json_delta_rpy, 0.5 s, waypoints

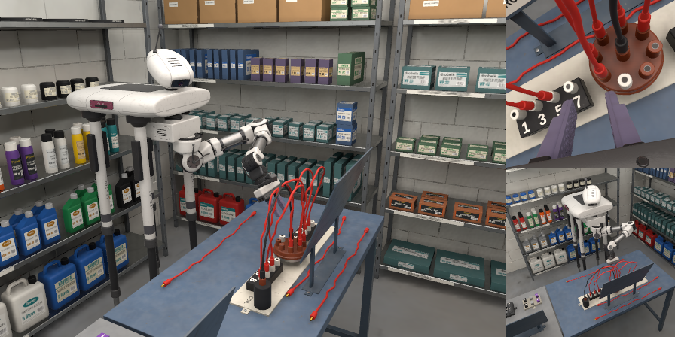R 717 -63 164, 57 0 -82, -22 -96 -15, 32. Base. Camera 1328 -1437 835, -45 84 -31, 88 47 -1

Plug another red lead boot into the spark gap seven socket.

{"arm": {"position": {"x": 6.5, "y": 185.5, "z": -6.7}, "rotation": {"roll": 15.3, "pitch": 22.8, "yaw": -19.0}}, "base": {"forward": 0.0, "left": 0.1, "turn_left": 0.0}}
